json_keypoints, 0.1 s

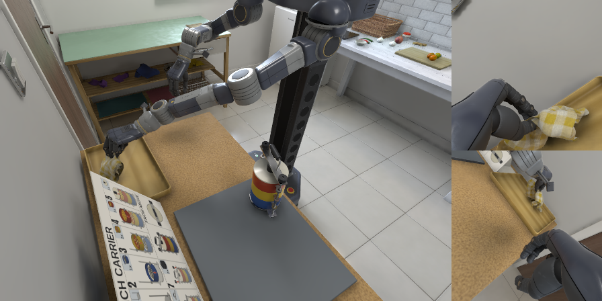R 441 -187 150, 0 0 -100, 91 41 0, 29, tips 15 25 124, 23 69 125, 7 69 126, -10 41 66, -21 39 60. L 798 21 107, 51 0 -86, -86 1 -51, 0, tips 14 -33 126, 25 -48 125, 9 -50 126, -10 -43 56, -22 -42 51. Base. Camera 772 743 707, -38 -61 -69, -86 51 2
{"right": {"points": [441.2, -186.9, 270.2, 418.7, -196.9, 150.2, 463.7, -176.6, 150.2], "thumb": [14.9, 24.6, 124.4], "index": [23.5, 68.8, 125.4], "middle": [6.5, 69.3, 125.7], "ring": [-9.6, 40.7, 66.2], "little": [-21.0, 39.2, 59.7]}, "left": {"points": [736.5, 21.5, 210.1, 789.6, 21.3, 102.0, 806.9, 21.0, 112.4], "thumb": [13.6, -33.5, 125.6], "index": [25.2, -47.6, 124.8], "middle": [8.5, -49.7, 126.4], "ring": [-10.4, -42.7, 55.7], "little": [-22.0, -41.6, 50.6]}, "base": [0.0, 0.0, 0.000]}

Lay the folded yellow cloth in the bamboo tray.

{"right": {"points": [441.2, -187.0, 270.2, 418.7, -197.1, 150.2, 463.7, -176.8, 150.2], "thumb": [14.9, 24.7, 124.4], "index": [23.4, 68.6, 125.3], "middle": [6.6, 69.3, 125.7], "ring": [-9.6, 40.7, 66.4], "little": [-21.6, 39.3, 59.1]}, "left": {"points": [728.4, 24.3, 199.9, 772.7, 24.3, 87.9, 790.7, 24.0, 96.8], "thumb": [17.3, -61.6, 115.1], "index": [20.3, -37.3, 119.7], "middle": [4.5, -37.7, 119.8], "ring": [-10.6, -43.0, 55.4], "little": [-21.3, -40.8, 51.2]}}
